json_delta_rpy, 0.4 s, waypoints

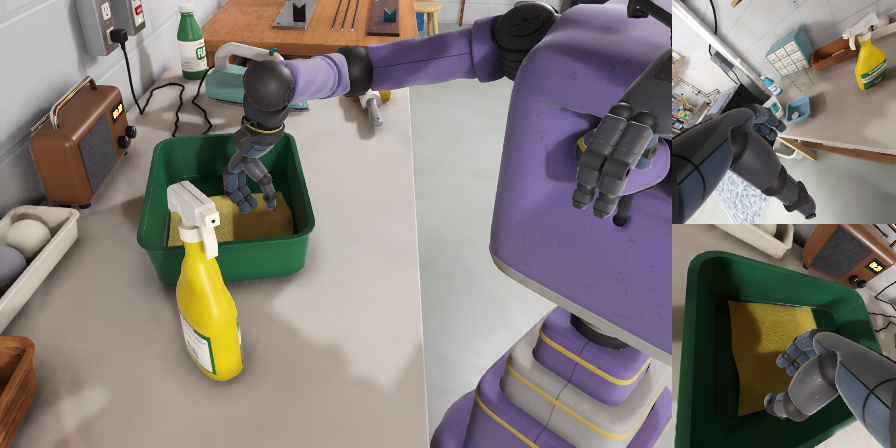R 499 -443 93, -8 38 -92, 18 -90 -39, 37, tips 17 15 105, 26 68 107, 7 68 107. L 448 54 341, 0 0 -100, -100 0 0, 83, tips 17 11 104, 26 -92 107, 7 -92 107. Camera 931 185 591, -57 -58 -58, -72 69 1

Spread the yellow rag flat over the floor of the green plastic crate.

{"right": {"position": {"x": -24.6, "y": -17.4, "z": 72.5}, "rotation": {"roll": -3.3, "pitch": -0.7, "yaw": 0.0}, "grip": 0.43, "thumb": {"thumb_x": 0.1, "thumb_y": 0.1, "thumb_z": 0.0}, "index": {"index_x": 0.0, "index_y": -2.2, "index_z": 0.3}, "middle": {"middle_x": 0.0, "middle_y": -2.2, "middle_z": 0.3}}, "left": {"position": {"x": 0.2, "y": 0.1, "z": -0.6}}}
